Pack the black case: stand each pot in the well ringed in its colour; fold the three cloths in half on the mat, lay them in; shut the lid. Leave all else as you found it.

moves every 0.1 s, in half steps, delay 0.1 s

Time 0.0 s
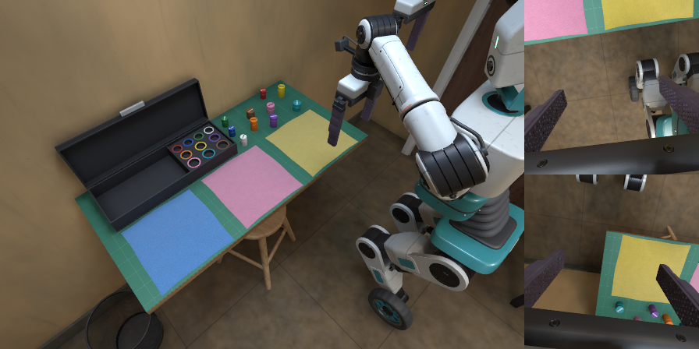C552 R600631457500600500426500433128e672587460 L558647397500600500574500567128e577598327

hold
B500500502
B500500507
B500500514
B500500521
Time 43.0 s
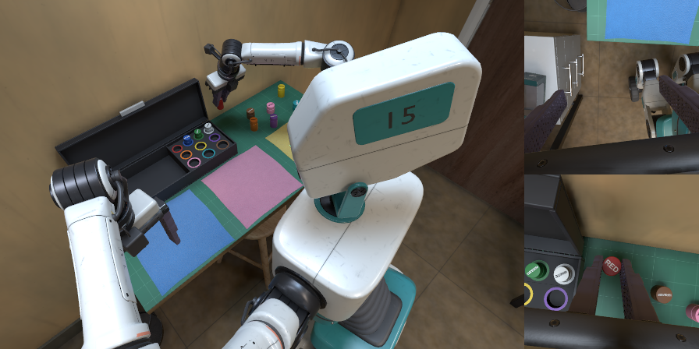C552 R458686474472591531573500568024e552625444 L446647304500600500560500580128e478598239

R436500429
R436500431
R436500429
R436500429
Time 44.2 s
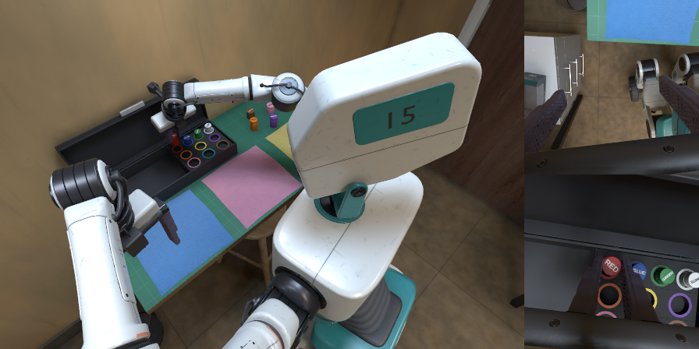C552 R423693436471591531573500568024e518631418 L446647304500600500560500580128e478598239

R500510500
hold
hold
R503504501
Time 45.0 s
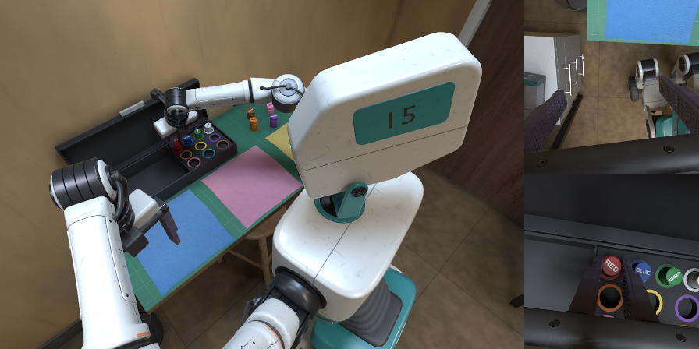C552 R423698436471591531573500568024e518633419 L446647304500600500560500580128e478598239

R500514500
R500510500
R500506500
R500504500
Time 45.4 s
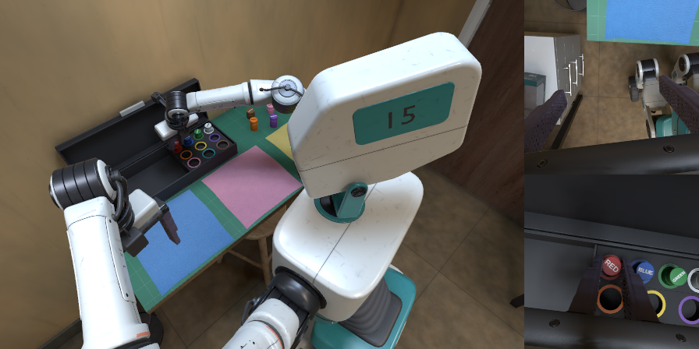C552 R423700436471591531573500568024e518634419 L446647304500600500560500580128e478598239

hold
hold
R500500500500500500510
R500500500500500500506
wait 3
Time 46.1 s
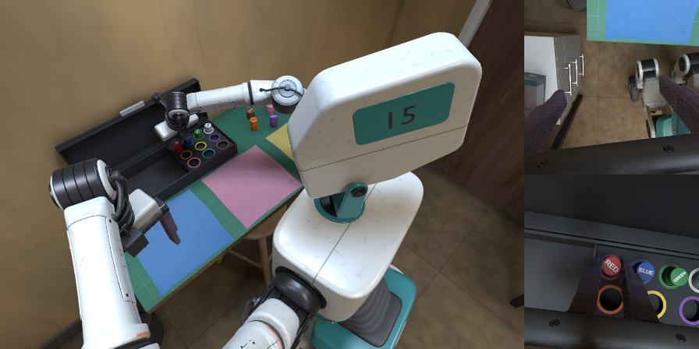C552 R423701436471591531573500568027e518635419 L446647304500600500560500580128e478598239

hold
hold
hold
R500486500
R502470499
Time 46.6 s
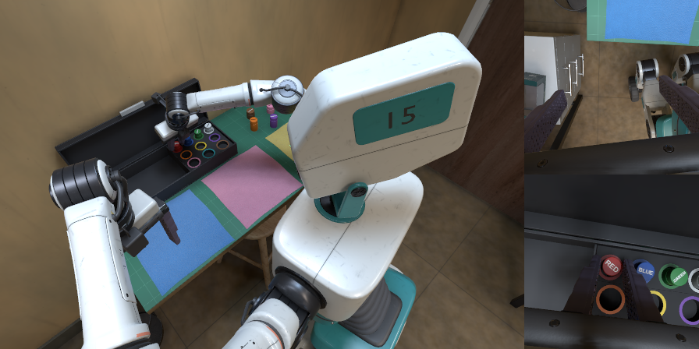C552 R423700436471591531573500568030e518635419 L446647304500600500560500580128e478598239

R510454503e510470499
R521450512500500500512
R547464526
R571484539
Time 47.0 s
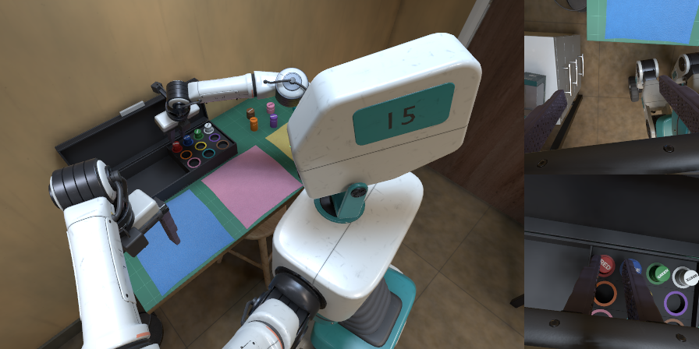C552 R427691437471591531573500568030e520629420 L446647304500600500560500580128e478598239

R583496546
R585500545
R585500545
R585500545
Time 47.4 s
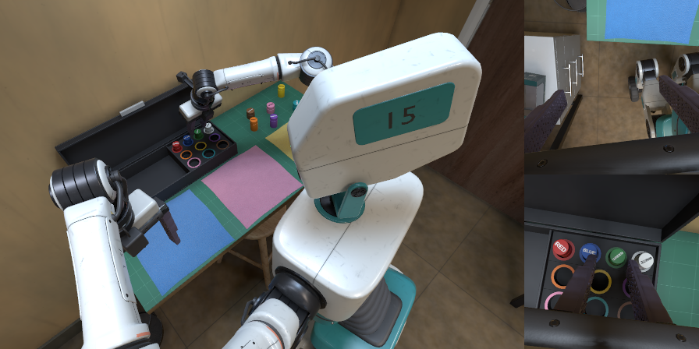C552 R444690447470590531573501568042e536623434 L446647304500600500560500580128e478598239

R585500545
R583502546e579494534
R584502547e579496528
R585500545
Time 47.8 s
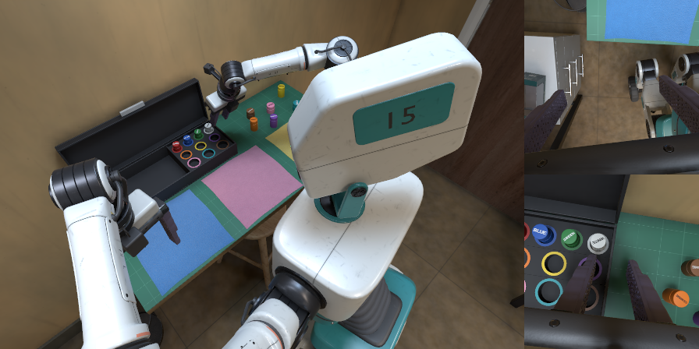C552 R461690456470590531573501568042e555621443 L446647304500600500560500580128e478598239

R585500545
R585502545
R583510544
R575520540
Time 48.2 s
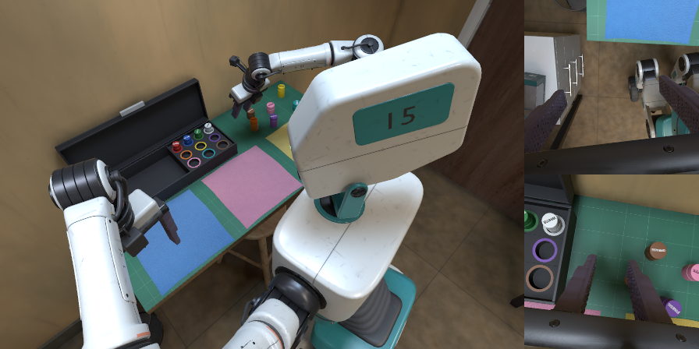C552 R481690467470590531573501568042e574623449 L446647304500600500560500580128e478598239

R550544527
R523564511
R505564502e499530511
R501552502e492526509
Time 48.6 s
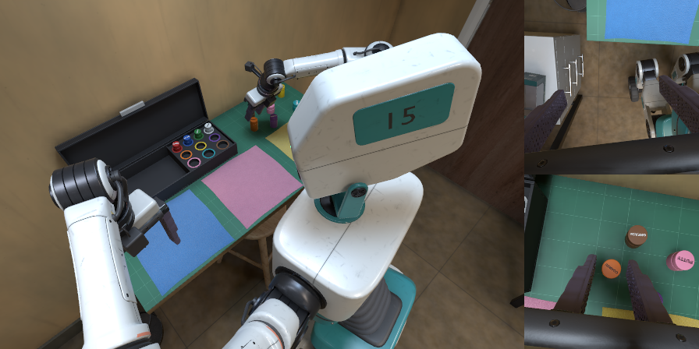C552 R490701472471591531573500568042e585630451 L446647304500600500560500580128e478598239

R500536500
R500522500
R500508500
hold
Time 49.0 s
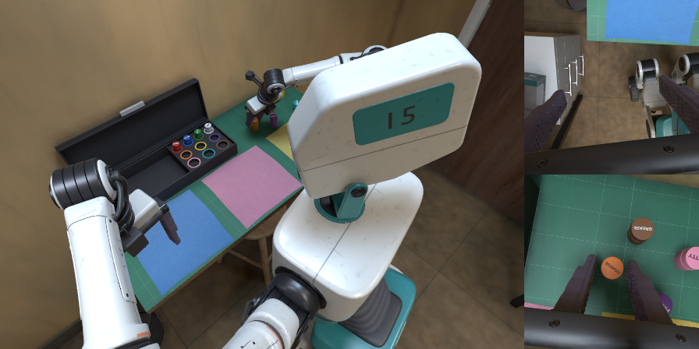C552 R490707472471591531573500568042e584634453 L446647304500600500560500580128e478598239

R500500500
R500500500500500500480
hold
hold
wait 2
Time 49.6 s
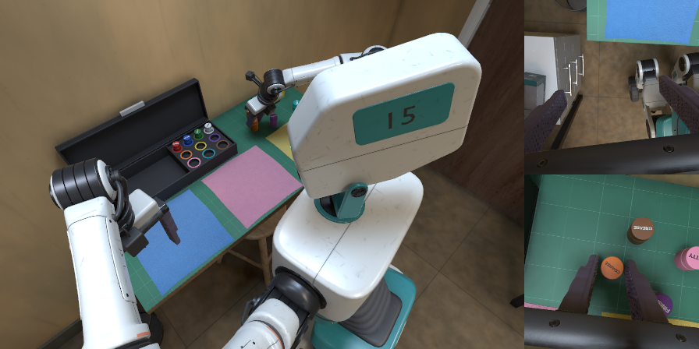C552 R490708472471591531573500568029e584634453 L446647304500600500560500580128e478598239

hold
hold
R500500500500500500493
R500500500500500500504
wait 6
R500488500
R500472500
R498454501
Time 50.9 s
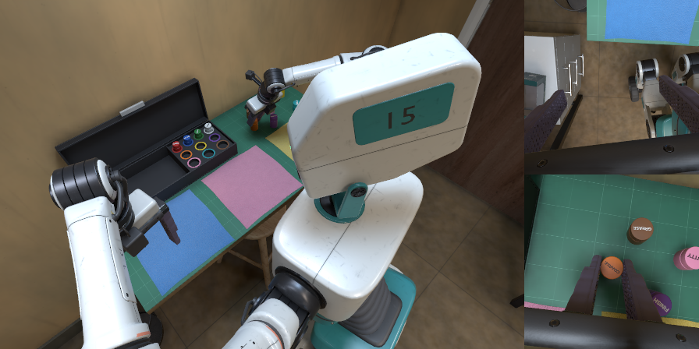C552 R490707472471591531573500568029e584633453 L446647304500600500560500580128e478598239

R500444500
R499430498
R494422494
R475434481
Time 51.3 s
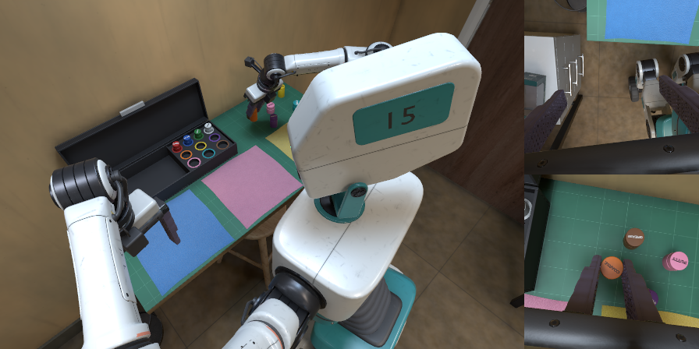C552 R490692471471591531573500568029e585630452 L446647304500600500560500580128e478598239

R452456466e449462486
R436478456
R430492450
R429500448
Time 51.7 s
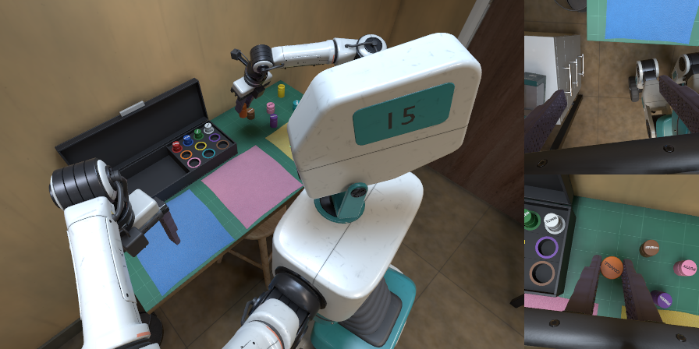C552 R479684464472591531573500568029e576623449 L446647304500600500560500580128e478598239

R429500448
R429500448
R429500448
R429498448
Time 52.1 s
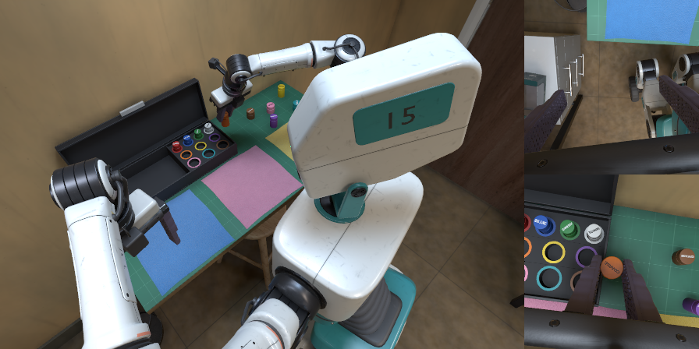C552 R464684452472591531573500568029e559620444 L446647304500600500560500580128e478598239

R431500447e429490461
R429500448
R429498448
R429500448
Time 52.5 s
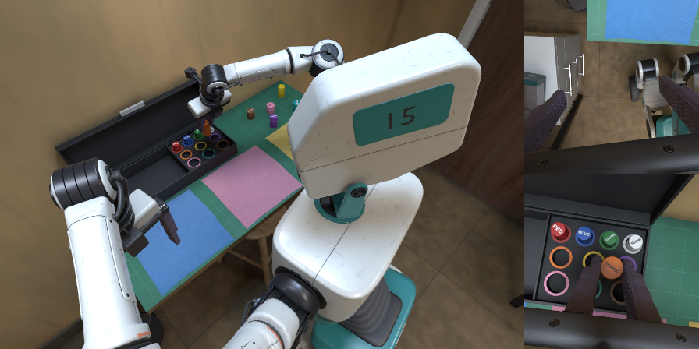C552 R449684441472591531573500568029e543619436 L446647304500600500560500580128e478598239

R432502449
R440512455
R452526464
R469536479
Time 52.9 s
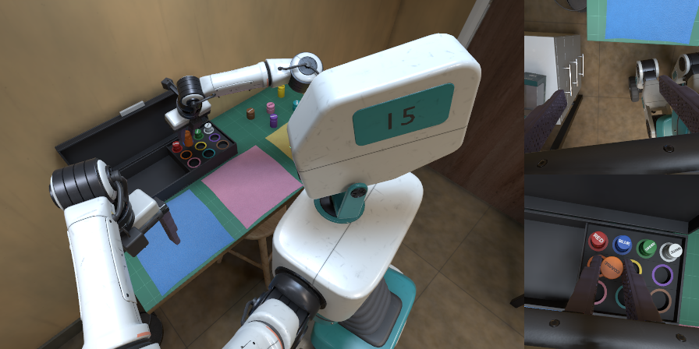C552 R436685431472591531573500568029e529622426 L446647304500600500560500580128e478598239

R487540492
R498532501
R500520500
R500510500
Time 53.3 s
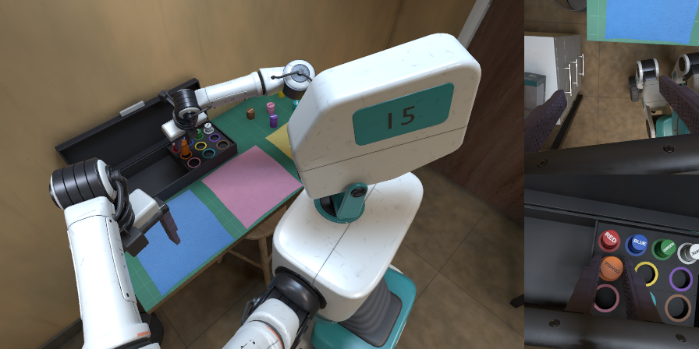C552 R432693429471591531573500568029e525626424 L446647304500600500560500580128e478598239

hold
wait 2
R500502500
R501508502
R501514502
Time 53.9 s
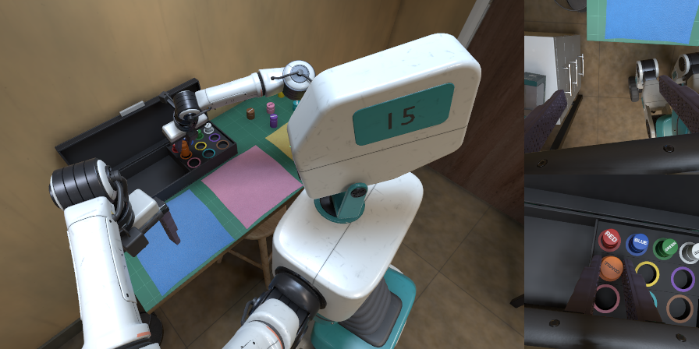C552 R432695428471591531573500568029e525627424 L446647304500600500560500580128e478598239

R500516500
R500514500
R500514500
R500514500
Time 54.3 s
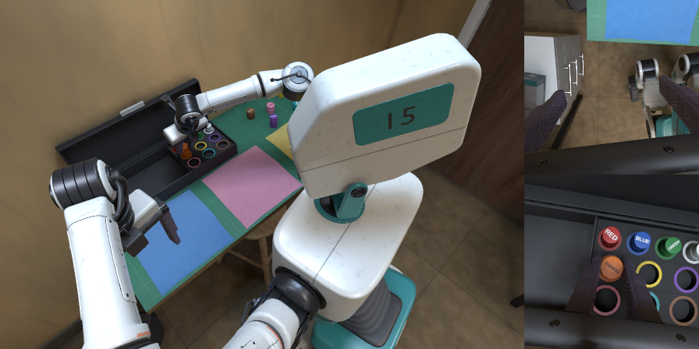C552 R432698429471591531573500568029e524628425 L446647304500600500560500580128e478598239

R500510500
hold
hold
hold
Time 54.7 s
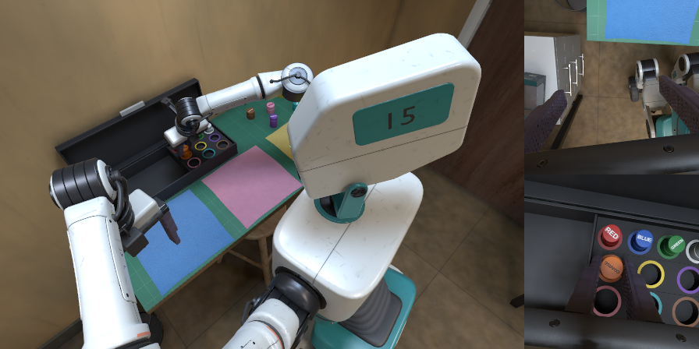C552 R432700429471591531573500568029e524629425 L446647304500600500560500580128e478598239

R500500500500500500510
R500500500500500500506
hold
hold
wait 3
